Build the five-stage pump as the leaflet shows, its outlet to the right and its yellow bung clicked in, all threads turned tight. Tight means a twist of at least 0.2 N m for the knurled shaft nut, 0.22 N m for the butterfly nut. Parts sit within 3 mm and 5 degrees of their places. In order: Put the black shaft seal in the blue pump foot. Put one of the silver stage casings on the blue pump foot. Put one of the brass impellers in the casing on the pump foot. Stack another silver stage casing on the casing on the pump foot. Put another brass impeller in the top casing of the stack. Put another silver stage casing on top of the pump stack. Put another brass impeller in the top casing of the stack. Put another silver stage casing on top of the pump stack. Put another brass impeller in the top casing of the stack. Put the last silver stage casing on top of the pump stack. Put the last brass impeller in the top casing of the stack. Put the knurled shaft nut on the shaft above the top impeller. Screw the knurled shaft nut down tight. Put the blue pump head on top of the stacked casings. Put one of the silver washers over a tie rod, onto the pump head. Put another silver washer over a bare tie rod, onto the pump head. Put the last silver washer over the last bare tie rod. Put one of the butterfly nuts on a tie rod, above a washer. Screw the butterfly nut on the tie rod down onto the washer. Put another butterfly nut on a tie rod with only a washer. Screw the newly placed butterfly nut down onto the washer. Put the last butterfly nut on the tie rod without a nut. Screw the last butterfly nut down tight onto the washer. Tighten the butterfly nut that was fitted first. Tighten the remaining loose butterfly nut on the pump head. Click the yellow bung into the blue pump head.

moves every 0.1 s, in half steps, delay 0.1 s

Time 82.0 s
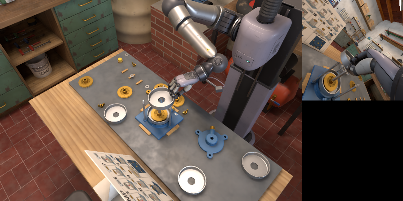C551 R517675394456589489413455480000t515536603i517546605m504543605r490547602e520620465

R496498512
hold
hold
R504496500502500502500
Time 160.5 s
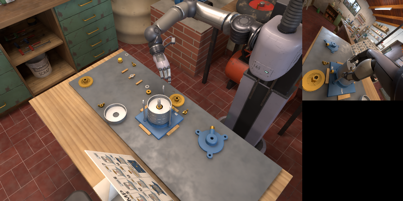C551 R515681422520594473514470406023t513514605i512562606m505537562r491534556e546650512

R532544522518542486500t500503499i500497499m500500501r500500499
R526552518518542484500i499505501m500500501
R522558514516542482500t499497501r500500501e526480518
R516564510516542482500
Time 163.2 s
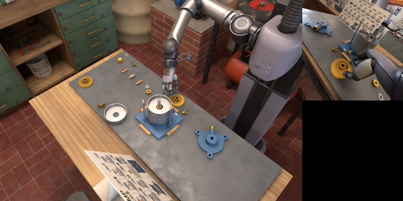C551 R523709427531593479450497413018t512518604i512561606m505537562r491534556e554646519

R512538474
R510536480
R506532488
R504522492
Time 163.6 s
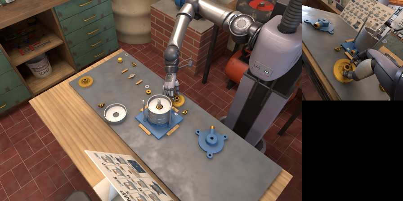C551 R525715423531593479451497413018t512518604i512561606m505537562r491534556e550649516

hold
R502506498
hold
hold
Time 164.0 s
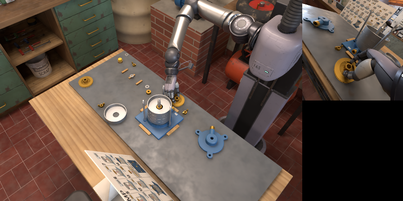C551 R525717423531593479451497413018t513518604i512561606m505537562r491534556e549650516

R502502498
Rt500504501i500495500
Rt500504500i500494500
Rt499505500i500494500
Rt500506500i501493500
Ri501494500
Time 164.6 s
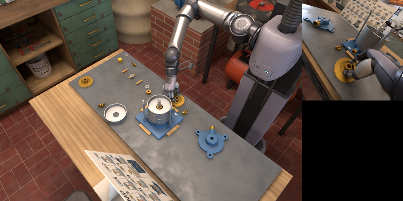C551 R525717423531593479451497413014t513520605i513556606m505537562r491534556e549650516

Rt499505500i500493500
Rt499507499i500498499
Rt499505498i501494498
Rt500509497i502490496m500500498r500500498
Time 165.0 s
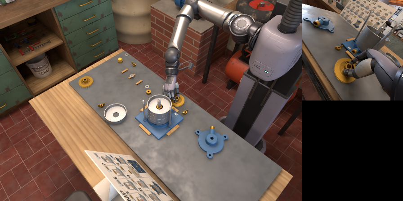C551 R525717423531593479451497413009t514523605i513552606m505537562r491534555e549650516

Rt500513496i502486495m500500497
Rr500500497
Ri502487496m500500497
Rr500500498
Rm500500497r500500498
hold
Rm500500497r500500498
hold
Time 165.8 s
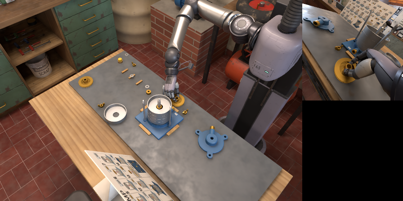C551 R525717423531593479451497413008t514523604i513551606m505537556r491534551e549650516

R502498498t500512497i502488496m500500498r500501498
R502484498t500511497i502489496m500500498r500501498
R502464498t500510498i502490497
R502432498t500507499i501493498r500501499
R502406500t500505499i501495499m500500501r500501500
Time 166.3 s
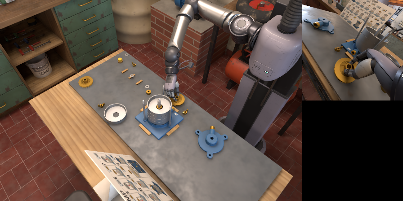C551 R525714423531593479451497413008t513523605i514551606m505537554r491535548e550649516

R502384500m500500502r500500501
R500370498t500506498r500500502e520478514
R496364492500498500500t501507499i501493498m500500502
R488366480500496500500t501507498i500492497m500500501
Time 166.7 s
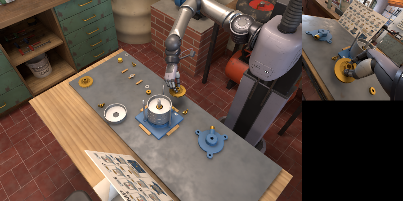C551 R524694423531593479451497413009t513523605i514552606m505537556r491535550e553646519

R472378462500490500500t501508498i500491497
R454392440500486500500t502509498i501491497m500500499r500500499
R440410422500482500500t501509498
R430424410500482500500m500500498
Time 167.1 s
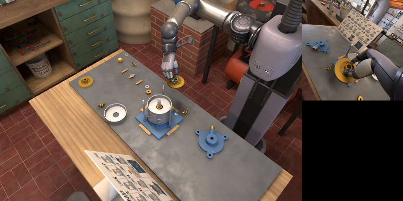C551 R518676415532593481457497410008t513523605i513551606m505537555r491535549e545650511

R428436406500480500500r500500499
R428450406500480500500
R440486420500482502500
R454522436500486502500
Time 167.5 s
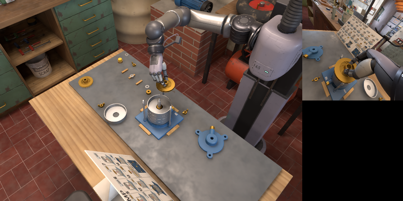C551 R507668401535593485467497406008t513523605i513551606m506537554r491535548e532654491

R472550462
R486558480
R496546494
hold
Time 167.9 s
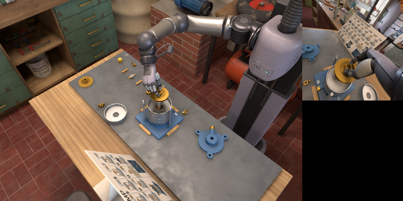C551 R503676397535593486470497405008t513523605i513551606m506537554r491535548e530656486

hold
hold
hold
hold
hold
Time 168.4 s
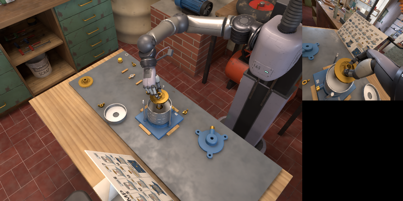C551 R503677397534593486470497405008t513523605i513551606m506537554r491535548e530656487

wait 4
R504496500t502509498i501492498
hold
hold
hold
R504518500502504500500
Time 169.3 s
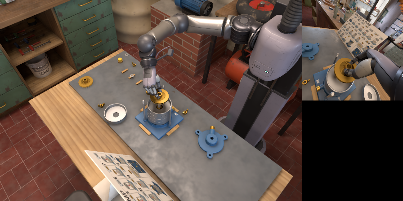C551 R503677397534593486470497405008t514523605i513551606m506537554r491535548e530656487

R504536498502506498500
R502544498502506498500
R502538498
R502524500
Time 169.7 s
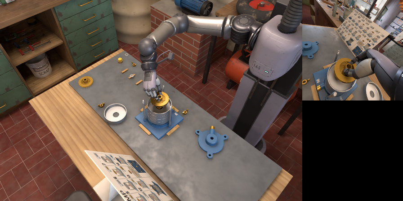C551 R503682396535593486468498405008t514523605i513551606m506537554r491535548e531657488

hold
hold
hold
hold
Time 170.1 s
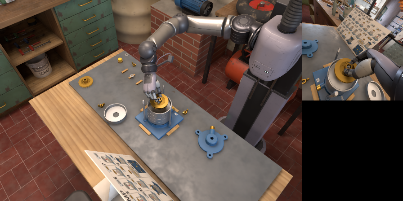C551 R503685396535593486467498406008t514523605i513551606m506537554r491535548e531658488

hold
hold
R504520500e502512502
R504540500
R504550500
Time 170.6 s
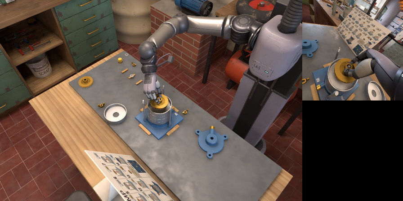C551 R503687397535593485467498406008t514524605i513552606m506537554r491535548e531659488

R504544500
R504528500
R504514500
hold
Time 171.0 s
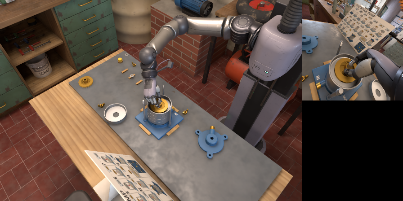C551 R503693397535593486467498406008t513524605i513552606m506537554r491535548e531660489

hold
hold
Rt501506499i501493498
Rt500502500i500498500
Rt500499500i500501500
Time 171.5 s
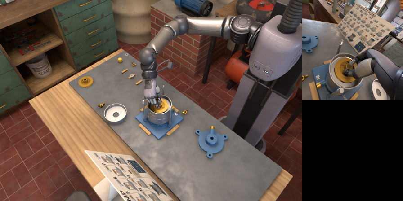C551 R503693397535593486467498406008t513523605i513552606m506537554r491535548e532660489

Rt500498500i500502500
Rt501497500i500503500
Rt501496500i500504500
Rt500496500i500507499m500500504r500499503
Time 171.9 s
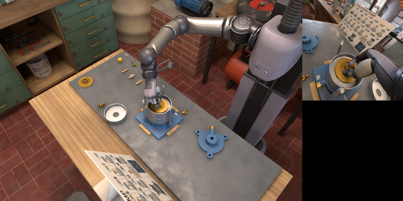C551 R503693397535593486467498406012t513521605i513555606m506537554r491535548e532660489

Rt499499500i500505499r500499505
Ri500503499m500500503
Rm500500505r500499504
hold
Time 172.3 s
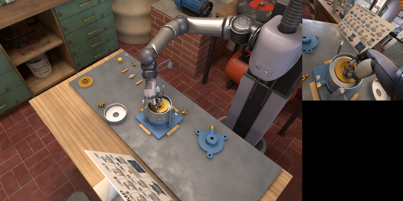C551 R503693397535593486467498406017t513519605i513560605m506537558r492534552e532660489

Rr500500502
Ri500499500
hold
hold
R502480498
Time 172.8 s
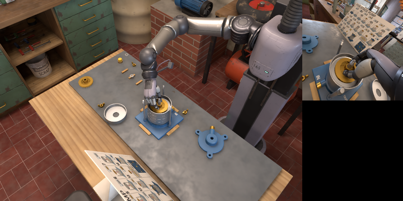C551 R503693397535593486467498406016t513519605i513560605m506537562r491534555e532660489

R502460498
R502432498
R504416500
R504416500
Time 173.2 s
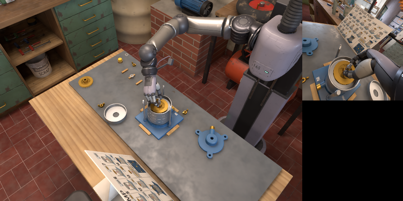C551 R503687396535593485467498406016t513519605i513560605m506537562r491534555e531659489

R502430500e496490490
R502454500e496496490
hold
hold
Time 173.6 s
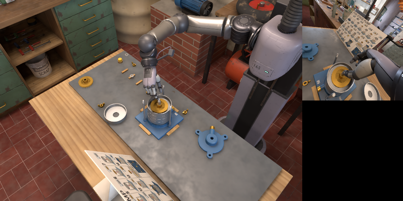C551 R503676397535593486467498406016t513519605i513560605m506537562r491534555e530657487

hold
hold
R502498498 B501499500
B505492500
B512479500
